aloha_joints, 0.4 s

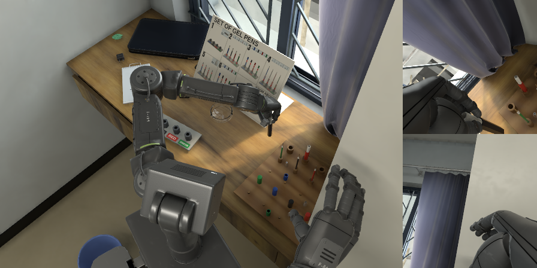R joints 54 143 14 123 -6 22 -154, 237 -121 1640, 53 74 -42, 65 -3 76, 81, tips 13 -10 103, 18 89 104, 3 90 105, -11 90 102, -24 88 86. L joints 115 73 -119 117 62 -60 59, 513 323 1122, 0 0 -100, -99 -11 0, 3, tips 13 -31 105, 21 -45 106, 6 -48 105, -8 -33 54, -18 -33 49. Torso joints 842. Base. Camera 5 -276 2165, 22 53 -82, 87 -49 -8
[2.000, 1.273, -2.075, 2.043, 1.087, -1.041, 1.036, 0.04, 0.013, -0.031, 0.105, 0.021, -0.045, 0.106, 0.006, -0.048, 0.105, -0.008, -0.033, 0.054, -0.018, -0.033, 0.049, 0.949, 2.499, 0.246, 2.147, -0.098, 0.376, -2.680, 1.00, 0.013, -0.010, 0.103, 0.018, 0.089, 0.104, 0.003, 0.090, 0.105, -0.011, 0.090, 0.102, -0.024, 0.088, 0.086, 0.842, 0.000, 0.000, 0.000]

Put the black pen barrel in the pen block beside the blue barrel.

[2.007, 1.650, -2.048, 2.167, 0.991, -1.160, 0.982, 0.00, 0.013, -0.034, 0.104, 0.019, -0.043, 0.105, 0.005, -0.047, 0.105, -0.008, -0.034, 0.055, -0.017, -0.033, 0.049, 0.949, 2.500, 0.246, 2.147, -0.099, 0.376, -2.679, 1.00, 0.013, -0.010, 0.103, 0.018, 0.089, 0.104, 0.003, 0.090, 0.105, -0.011, 0.090, 0.102, -0.024, 0.088, 0.086, 0.842, 0.000, 0.000, 0.000]
